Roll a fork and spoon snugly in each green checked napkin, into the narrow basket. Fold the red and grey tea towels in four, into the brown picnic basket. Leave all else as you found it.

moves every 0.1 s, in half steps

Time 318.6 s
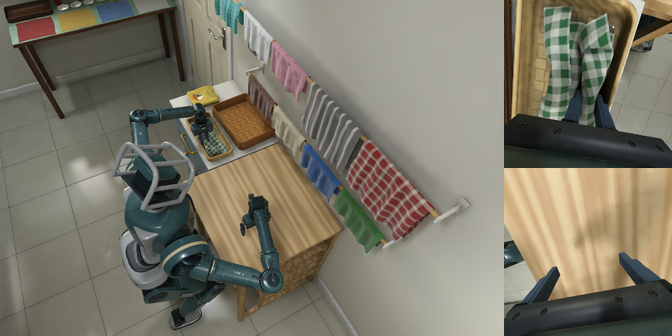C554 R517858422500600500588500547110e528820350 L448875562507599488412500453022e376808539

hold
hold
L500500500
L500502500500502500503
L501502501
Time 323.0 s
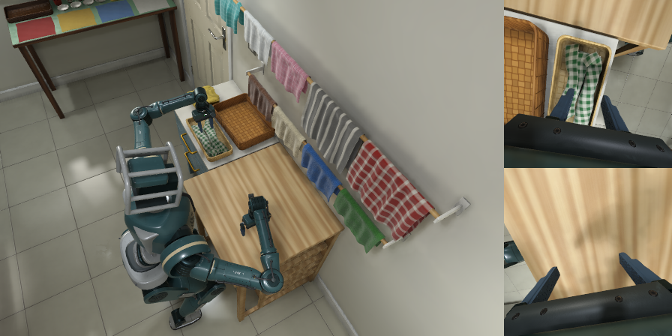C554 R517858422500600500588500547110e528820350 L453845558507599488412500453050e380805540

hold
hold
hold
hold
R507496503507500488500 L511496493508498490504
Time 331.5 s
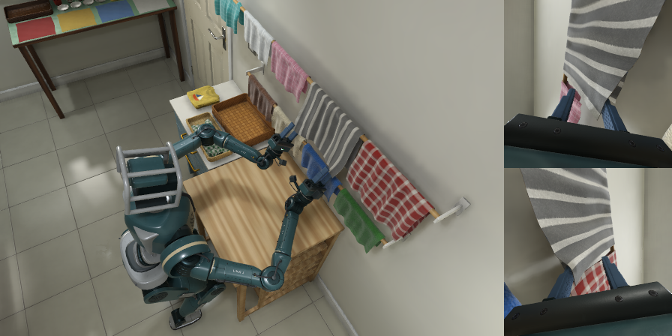C554 R585762438557423530432436464046e529819352 L557764494557424530568564536046e460803513

R494504498 L494504498500498500493
R494504498500500500493 L494506498
R495504496 L494506498500500500493e499498502
R495504496500500500493 L494504498e499496502
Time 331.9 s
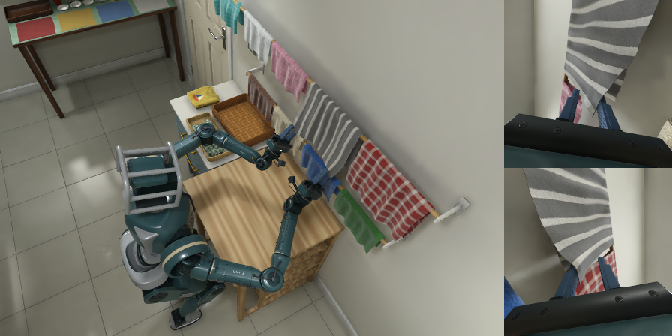C554 R584763437557423530432436464032e529819351 L556765493557424530567564536032e459803513

R494504498 L495502496500500500493e497496503
R496504499500500500493 L497504497
R498504499 L498504499501500498493
R500504500500500500493
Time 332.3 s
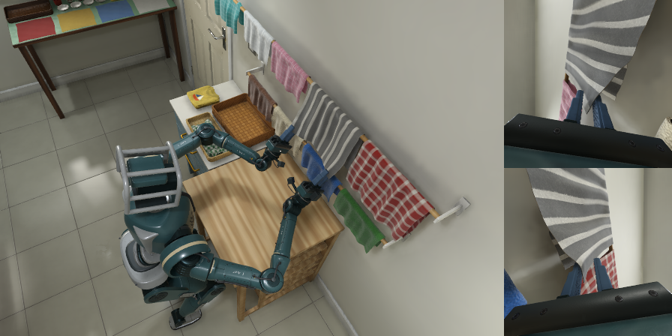C554 R583764437557423530432436464018e529819350 L555766493556423530568564536018e459803514

R500502500 L500502500500500500493
R498500499500500500494
R500502500 L500502500500500500496
R500502500500500500497
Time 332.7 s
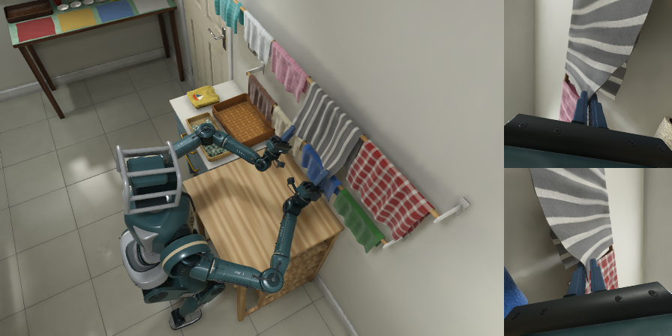C554 R583764437557423530432436464010e528819350 L555766493556423530568564536005e459803514

L500502500500500500497
R500500500500500500497 L500500500
hold
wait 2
L501500498500500500504
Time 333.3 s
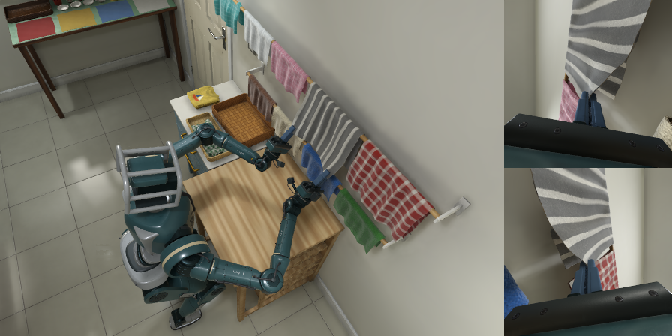C554 R583765437557423530432436464002e528819350 L555767493556423530568564536002e459803514

R500500500500500500504
L500500500
hold
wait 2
R486492493499500502500 L486492493499500504500
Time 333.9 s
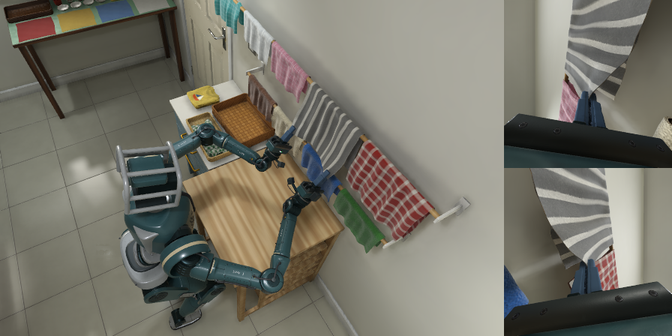C554 R583765437557423530432436464002e528819350 L555767493556423530568564536002e459803514

R470482484498500506500 L470482484498500506500
R450468473495500507500 L448468472495500507500
R440458467495500507500 L438462466495500507500e476474523
R435452463497500507500 L432454464495500507500e475468523
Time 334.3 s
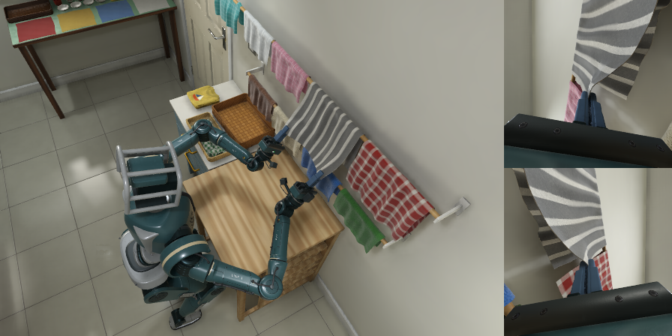C554 R574759432560427532435432466002e527817343 L546761488560427532564568534002e455800518

R438450466498500506500 L437450468498500506500e479468516
R448450472498500506500 L448450472498500506500e483468511
R459450478498500506500 L457452478496500505500
R463446480498500506500 L461450479496500505500
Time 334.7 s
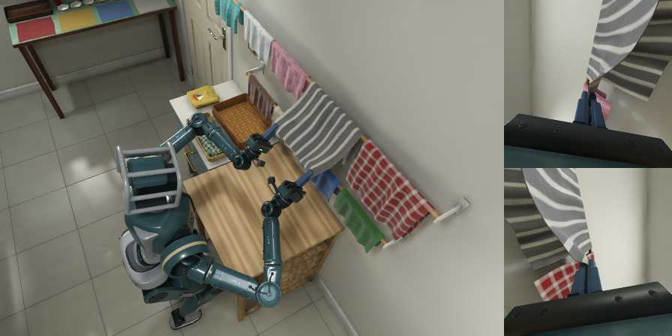C554 R562749426563430534439428467002e526812337 L535751482564431534561572533002e451793521

R465444480496500505500e497462486 L463446480
R466442481496500505500e498458489 L466442481499500504500
R470440483498500506500e498458495 L470440484496500505500e497476497
R475438486498500506500 L475440486496500505500e492460493
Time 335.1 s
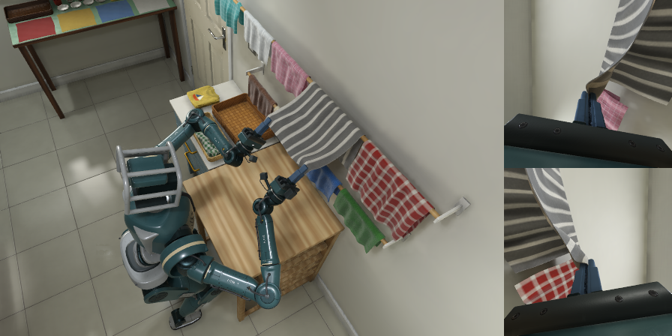C554 R556738422566433535441425469002e525804334 L528740478566433535559574532002e450787520

R482440491 L481442489498500506500
R486438493 L484438492499500502500
R488438493 L488440493
R489438494501500498500 L489438494501500496500
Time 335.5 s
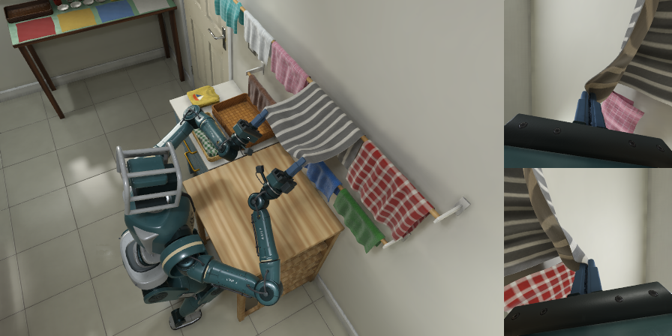C554 R551724420567435536443424469002e525797336 L524726476567435536557576531002e448779518

R491436495501500496500 L489436494
R493434497503500497500e499464515 L491434497503500497500e492466488
R493434497503500497500 L491436497e490464488
R491436497501500496500 L489436494501500496500e492468486
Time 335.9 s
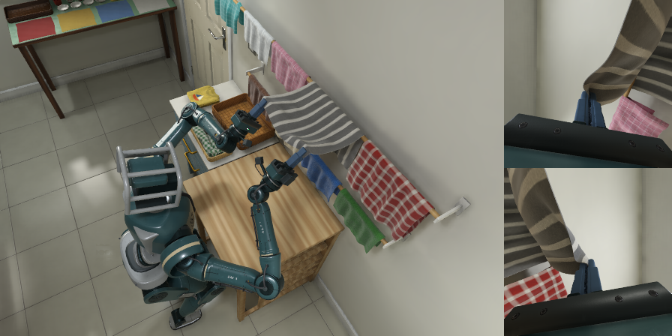C554 R550710419565433535441426468002e525789340 L522712475566433535559574532002e447772516

R491440495501500496500 L491438495501500496500
R491442495501500496500 L491440495501500496500
R489440494501500496500 L489442496501500496500
R489440494501500496500 L488442493501500496500
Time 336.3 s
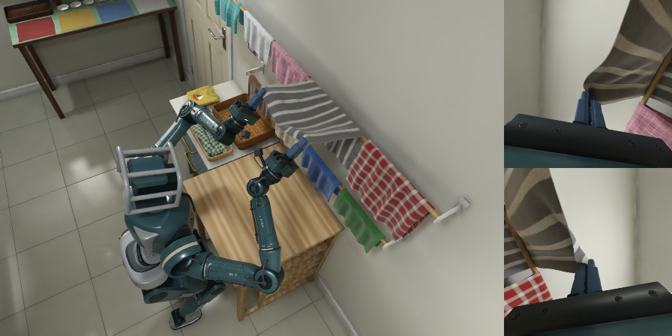C554 R548699418564431534439428468002e524783343 L520700474564431534561573532002e446767512

R489442494503500497500 L489442494504500495500
R489444494504500495500 L489444496504500495500
R489442494 L489444496e491472484
R489444494501500496500 L488446493501500496500e490470481
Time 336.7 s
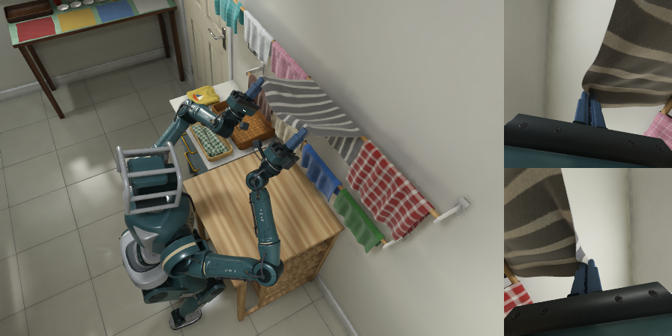C554 R545685417562428533437430466002e523777347 L518687473562429533563570534002e445762509

R488446493502500494500 L486446493502500494500
R487448495 L488446493
R487448495501500496500 L488448493503500497500
R486448493501500496500 L484448492
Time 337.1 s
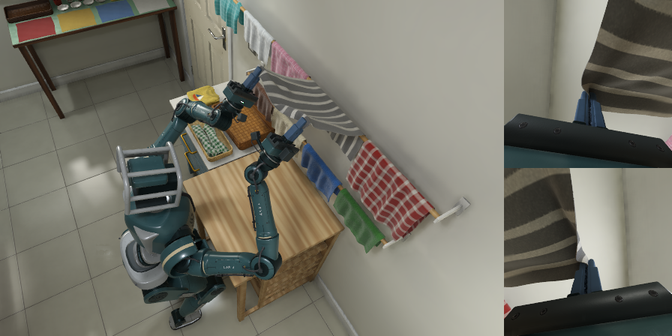C554 R543673416559426532435433465002e521770350 L515675471560426532565567535002e444756504

R485448490 L482450491501500496500
R482450491501500498500e480466508 L483450489
R481450489503500497500e480466508 L481450489501500498500
R480452490 L479452488
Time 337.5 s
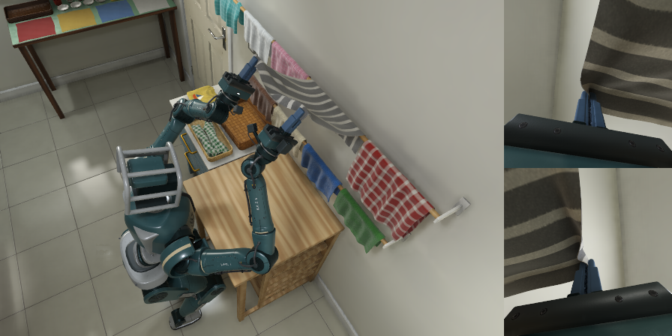C554 R540664414558425531434434465002e517764352 L512666470558425531566566535002e443752499

R480454490501500498500 L478454490501500496500
R480456490501500498500 L482458491
R483458489 L482458491
R483460489501500498500 L482458491
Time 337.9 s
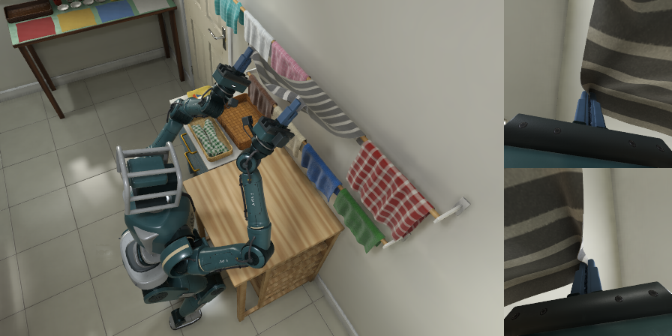C554 R535653411557424530433435464002e514758355 L507655467557424531567565536002e441747494

R482458491 L483458489
R484458492 L483458489503500499500
R484458492 L482460491
R484462492 L483464494
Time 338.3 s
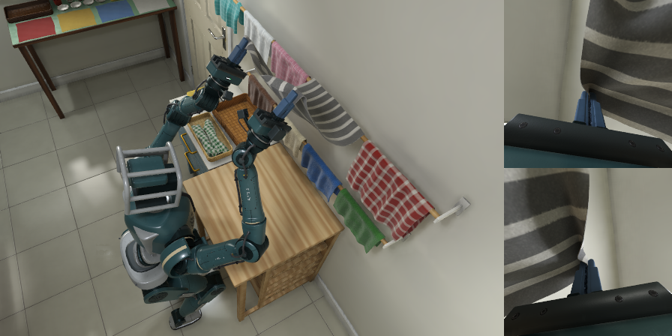C554 R532645410557423530433436464002e509752357 L504647465557423530567564536002e439743487

R486468493 L486468493
R489476494 L489476494
R495484496 L493484495
R498492499 L498492499
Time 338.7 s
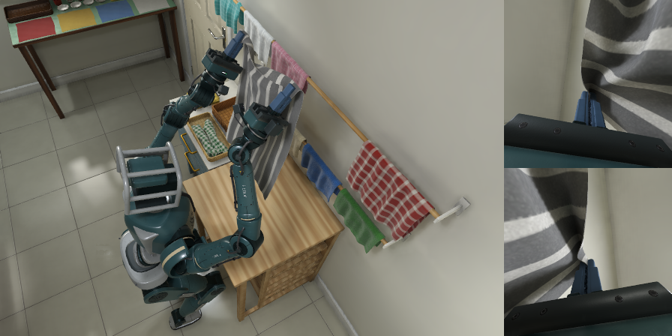C554 R529639408557423531432436464002e505748359 L501641464557423530568564537002e438741482

R500498500
hold
hold
hold
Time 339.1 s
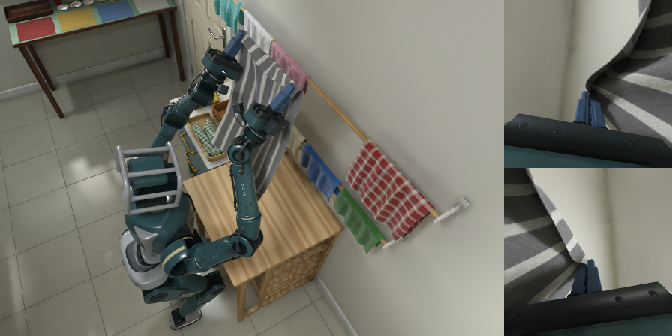C554 R529638408557423530432436464002e505748359 L501640464557423530568564537002e438741482

hold
hold
hold
hold
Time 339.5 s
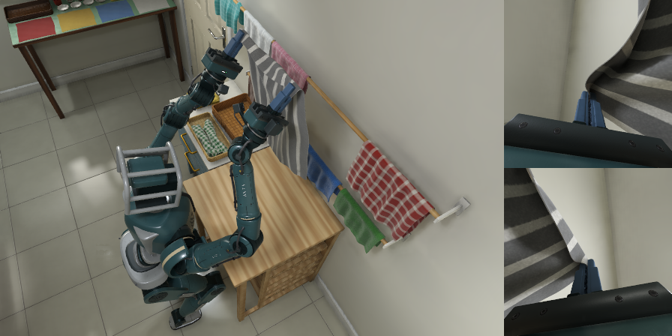C554 R529638408557423530432436464002e505748359 L501640464557423530568564537002e438741482

hold
hold
hold
hold
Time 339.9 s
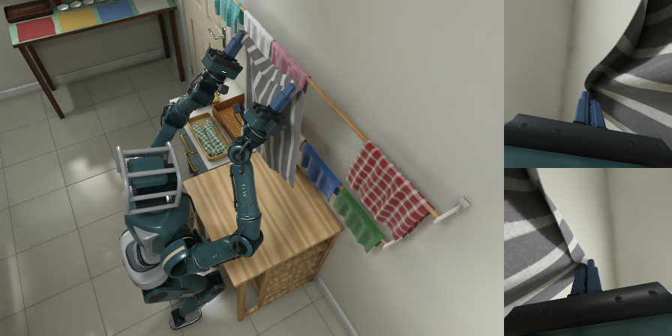C554 R529638408557423530433436464002e505748359 L501640464557423530568564537002e438741482

hold
hold
hold
hold
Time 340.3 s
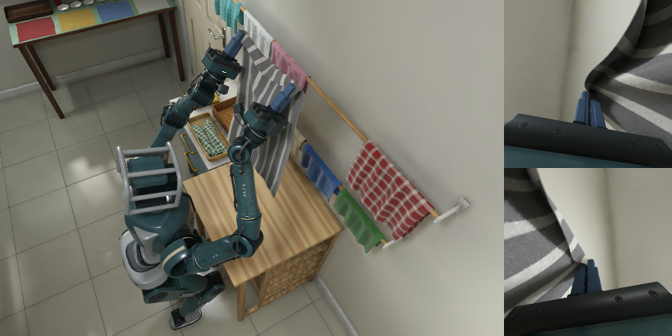C554 R529638408557423530432436464002e505748359 L501640464557423530568564537002e438741482

hold
hold
hold
hold
